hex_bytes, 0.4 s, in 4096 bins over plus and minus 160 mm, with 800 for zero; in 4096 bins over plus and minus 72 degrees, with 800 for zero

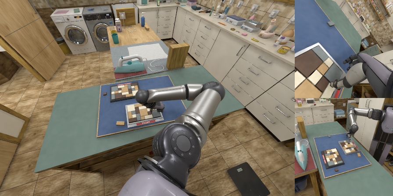R 61 571 341, -4 100 -1, 98 4 21, 41, tips 13 3 105, 12 76 106, 5 36 62, -8 34 56. Base. Head -57 52. Camera 632, 0 79 61, 100 0 0

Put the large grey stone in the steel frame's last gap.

969B1F4967CD7FB7FF5078007B3800800840800800800800800800800800800800800800
